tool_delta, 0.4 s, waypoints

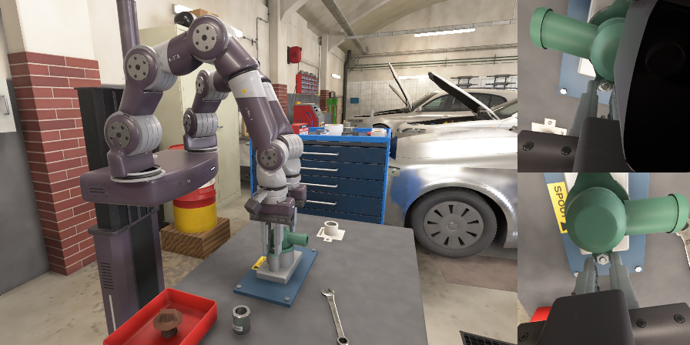R 26 339 654, -1 100 0, 94 1 -33, 18. L 70 338 758, 0 100 0, -95 0 32, 18. Base. Camera 433, 0 23 97, 100 2 0

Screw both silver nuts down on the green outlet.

R503508500499500402500 L504508500500500403500 B500500500
